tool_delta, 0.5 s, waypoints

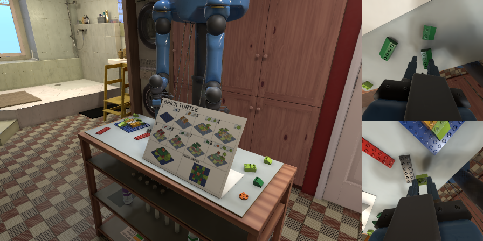R -141 474 1264, 1 100 -1, -7 1 100, 24. L 152 489 1021, -1 100 0, -31 -1 95, 30. Base. Camera 554, 0 36 93, 100 0 0

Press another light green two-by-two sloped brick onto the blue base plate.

R606506497500501588489 L394378496501498560500 B500500500
